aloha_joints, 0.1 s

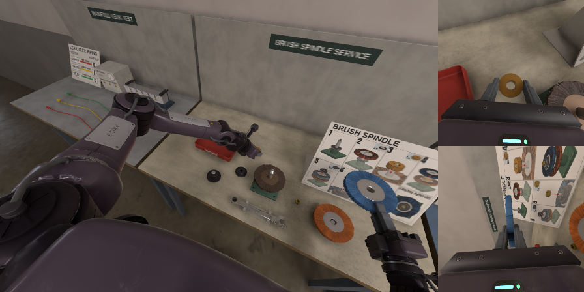R joints 49 82 -115 118 64 -3 -30, 477 -299 226, 97 26 0, 0 0 -100, 12. L joints 78 35 -113 80 -16 -14 -82, 652 98 79, 58 -35 -74, -51 -86 1, 51. Torso joints 860. Base. Camera 126 33 706, 57 29 -77, 45 -89 0
[1.355, 0.610, -1.965, 1.398, -0.287, -0.244, -1.431, 0.46, 0.848, 1.434, -2.010, 2.052, 1.121, -0.049, -0.529, 0.11, 0.860, 0.000, 0.000, 0.000]

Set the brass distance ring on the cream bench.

[1.282, 0.566, -1.981, 1.314, -0.213, -0.233, -1.462, 0.36, 0.845, 1.430, -2.011, 2.049, 1.131, -0.044, -0.530, 0.00, 0.860, 0.000, 0.000, 0.000]
